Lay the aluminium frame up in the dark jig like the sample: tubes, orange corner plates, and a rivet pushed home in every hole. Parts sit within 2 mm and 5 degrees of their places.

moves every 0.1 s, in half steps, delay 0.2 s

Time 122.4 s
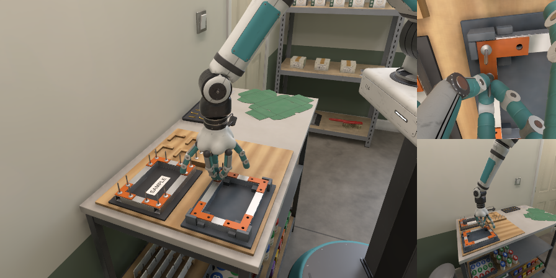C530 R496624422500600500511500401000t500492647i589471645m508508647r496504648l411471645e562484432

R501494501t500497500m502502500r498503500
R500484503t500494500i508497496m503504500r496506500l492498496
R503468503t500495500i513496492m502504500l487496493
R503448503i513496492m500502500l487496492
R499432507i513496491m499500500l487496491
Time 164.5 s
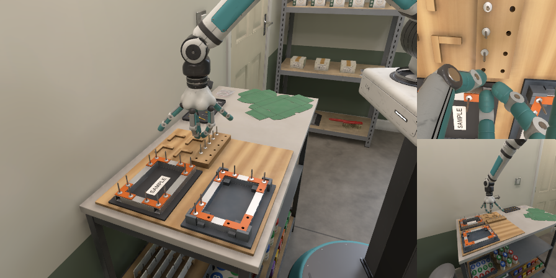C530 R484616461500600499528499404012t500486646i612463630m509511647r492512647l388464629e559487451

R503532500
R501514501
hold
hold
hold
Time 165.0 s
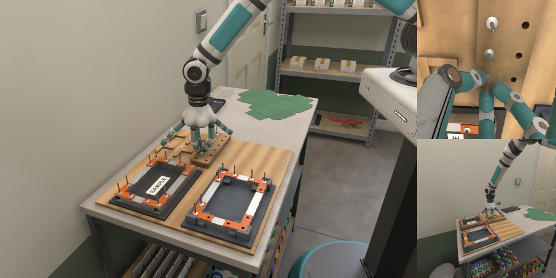C530 R484626461500600500528500404012t500486646i612463630m509511647r492512647l388464629e556492452

hold
R501498499
hold
R503500500
hold
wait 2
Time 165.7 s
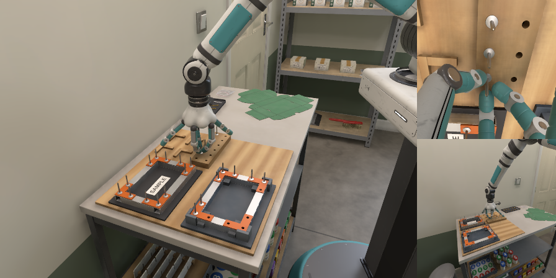C530 R484626461500600500528500404012t500486646i612463630m509511647r492512647l388464629e556492452

Rt500503501m497497500r502497500
R501496501t500504501m496496500r503495500
Rt500505500m496496500r503495500
Rt500506500m496494501r504495500
Rt500506499m495494501r506494501
Rt500504498m496496497r504496497l500500501
Rt500506495i497501502m495494493r505494494l503501503
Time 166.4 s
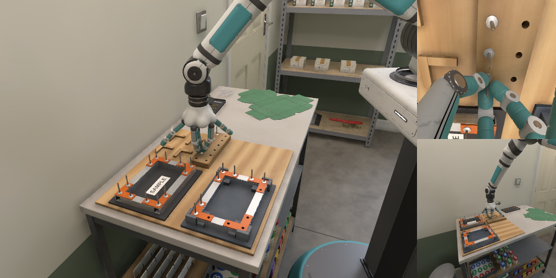C530 R484626461500600500528500404002t500492647i612463630m506507649r494507648l388464629e556492452

Rt500507495i493502506m495494493r505494493l506502505
R501494501i492503507r504495495l506502505
R501482501t500506497i494502505l506502505
R503468500i496501503r504494496l506502505
R501454499i497501502l506502505
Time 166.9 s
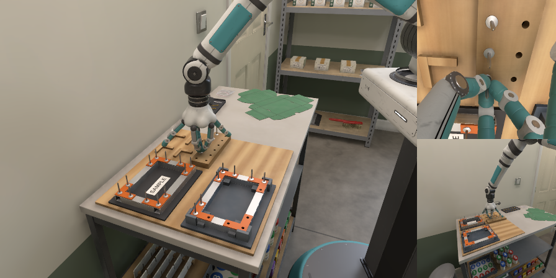C530 R484626461500600500528500404000t500493646i605466636m506506647r495506647l392465633e556491452

R504444484l506502504
R506442462t500506496m495494495r504493495l506502504
R507454435i498501501l507502504
R510476409i497501502l507502504
R511494397
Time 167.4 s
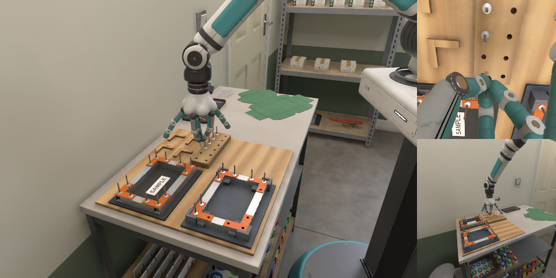C530 R485613455499600500528500404000t500493646i600467640m506506647r495506647l401468640e563483447

R512498392i496501502l505502503
R511498394
R511498394
R511498394i497501501m495494496l502500501
R512498392
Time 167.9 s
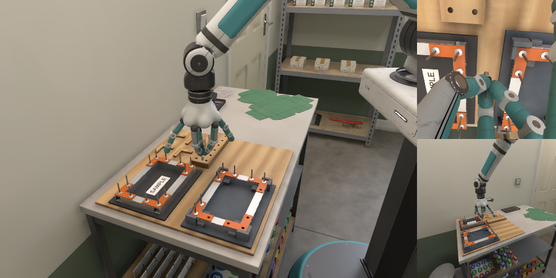C530 R487611429500600500528500404000t500493646i595469643m506506647r494506647l408470644e564481436

R512502395i496501502l501500500
R512506398
R511510408
R508514422
R506518445
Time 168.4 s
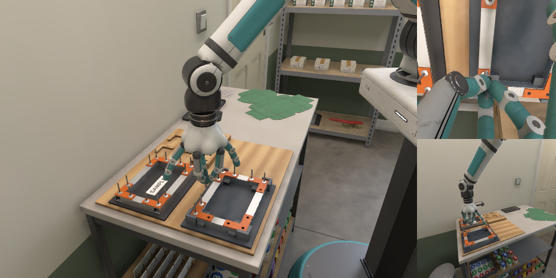C530 R490612397500600500528500404000t500493646i590470645m506506647r494506647l411471645e564485420

R505522469
R504516487
R503506497
hold
R503498503
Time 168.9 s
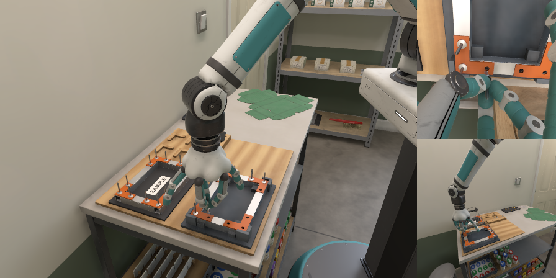C530 R490617386500600500528500404000t500493646i590470645m506506647r494506647l410471645e563489415

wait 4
R501496504
hold
hold
hold
R503500500
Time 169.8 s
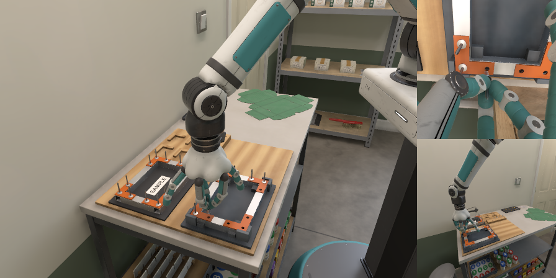C530 R490617386500600500528500404000t500493646i590470645m506506647r494506647l410471645e563488415

R503506500
R503508500
R503508500
R503508500
R501510501
R501508504
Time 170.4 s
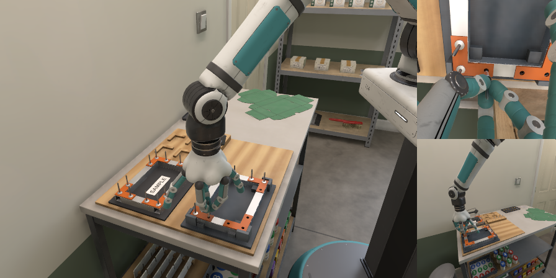C530 R491620385500600500528500404000t500493646i590470645m506506647r494506647l410471645e562490415

R501508504
R503508503
R501508501
R501508501
R503508503
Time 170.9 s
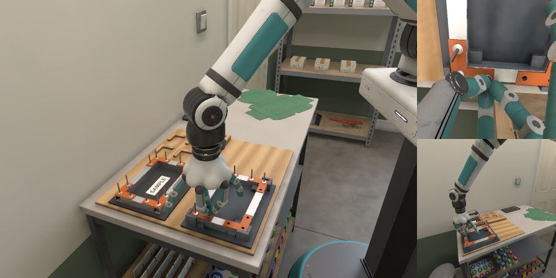C530 R491623386500600500528500404000t500493646i590470645m506506647r494506647l410471645e561491414

R503506503
hold
hold
R501500501
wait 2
Ri499501500m496494496r504494496l501500500
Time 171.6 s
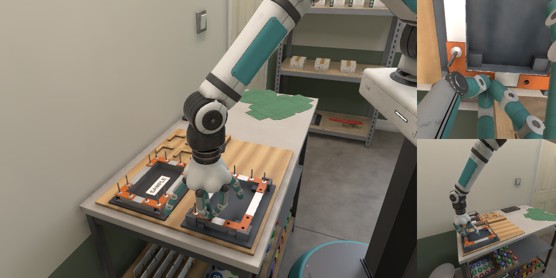C530 R491624386500600500528500404001t500492646i589471645m506506647r494506647l411471645e560492414

R501498501t500503499m498497498r502497498
Rt500499500i501500500m500501500r499500500l499500500
Ri501499500l499500500
Rm500501500r499501500
R501496501t500499500m501501500
R503494503t500498500m501501500r499502500
R503482503t500495500m503504500r498504500
R501466501t500496500i504499498l496499498
R503444503i512496493m502503500l487496492
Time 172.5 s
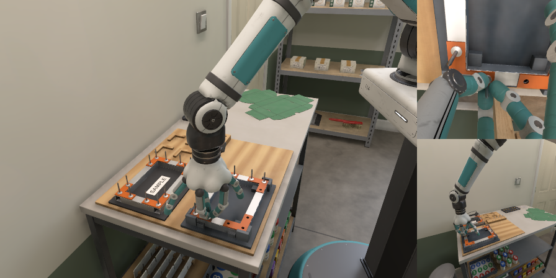C530 R491623386500600500528500404005t500490646i590470645m507508647r493508647l410471645e561491414

R503428508i513496492m500502500l487496492
R501430537i513496492r500501500l487496492
R498444568t500499500i511497492l489496492
R498468592i510497492l491497492
R496488602i507498494l494498495
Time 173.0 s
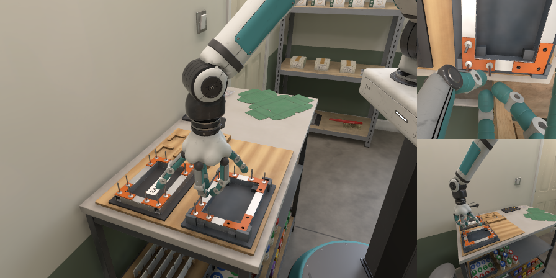C530 R490608391499600500528500404011t500487646i604466637m508511647r491511647l395466636e566484418

R498498606
R498498606l497499498
R498496606i501500499l496499496
R499498605l498499498
R498498606
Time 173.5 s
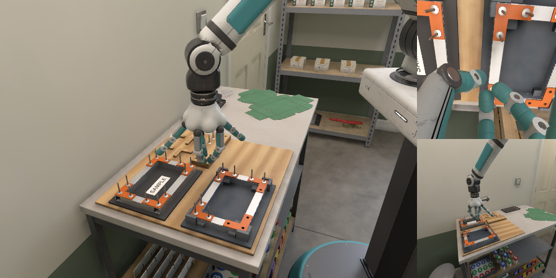C530 R489605421500600499528500404012t500486646i612463630m508512647r492511647l389464631e567478433

R498498606i502499498
R498498606
R498500606i502499498
R498502606
R498510600
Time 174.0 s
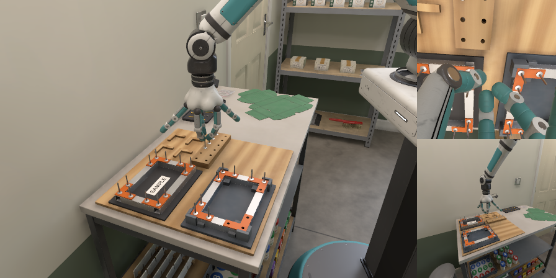C530 R488606450500600499528500404012t500486646i613463629m508512647r492511647l387463629e567478446

R499540579
R500568552
R500574525
R502566510
R501548501
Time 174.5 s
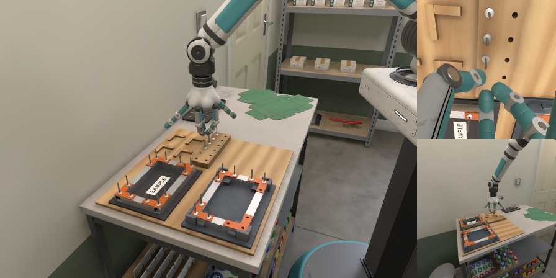C530 R487618469500600499528499404012t500486646i613463629m508512647r492511647l387463629e561486455

R503530500
R503514500
hold
hold
hold
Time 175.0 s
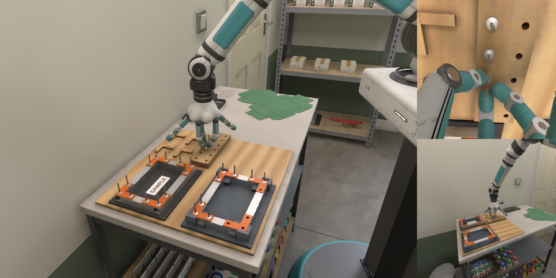C530 R487626469500600500528500404012t500486646i613463629m508512647r492511647l387463629e558490456

hold
hold
R501498499
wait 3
Rt500503501m497496500r503497500
Rt500504501m496495500r503496500
R503500500t500505500m496495499r504495499
Rt500506499m495493501r504494500
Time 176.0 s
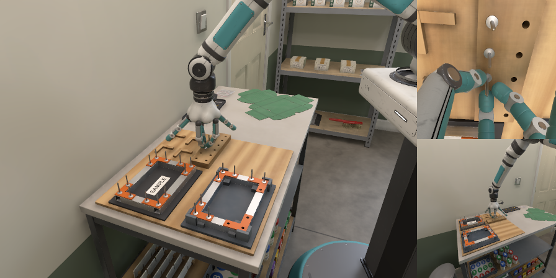C530 R487626469500600500528500404010t500487647i613463629m508510648r492510647l387463629e558490456

Rt500506500r505494502
Rt500503500
Rt500503498i499500501m496494495r503496495
Rt500506495i497501503m494492492r506493491l503501503
Rt500508494i493503506m494492492l507503506
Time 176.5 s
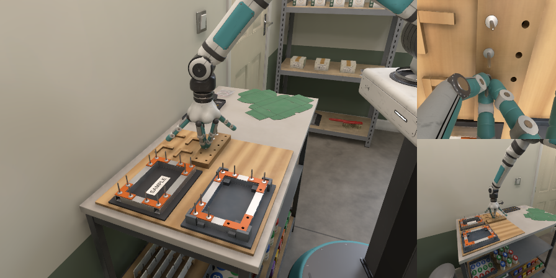C530 R487626468500600500528500404000t500492648i613463629m505506651r494506651l387463629e558490456

Ri493503507m494494494l507503506
R501492501t500507496i494502505r504494495l506502505
R501484501i494502505l506502505
R503470500i494502505l506502504
R503458500i494502504r505494495l506502504
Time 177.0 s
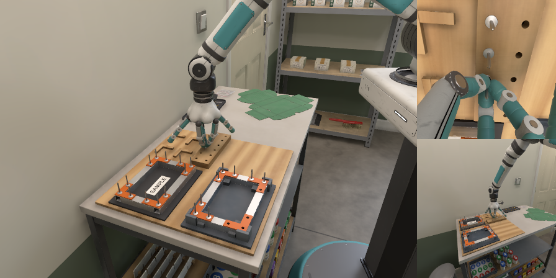C530 R487626468500600500528500404000t500493646i605466636m505506648r495506647l395466636e558490455

R504448490
R507440473i499500501m495493495l506502503
R510444449i497501502l506502503
R514458425
R518476409i498501501l506502503
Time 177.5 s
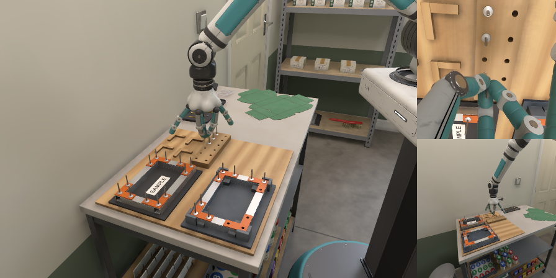C530 R488613464500600500528500404000t500493646i599468640m505506648r494506647l403469641e564481451

R519488402
R518496401i499500500
R518498401i497501501r504494496
R518498401
R521498401i496501502m495492495
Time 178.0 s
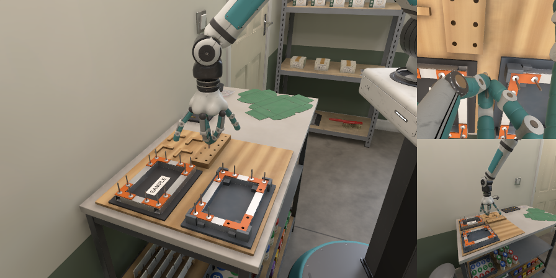C530 R492608438500600500528500404000t500493646i596469642m505506648r495506647l410471645e568477439

R519498402i495501502
R519498402
R518500401
R518502401
R518506403
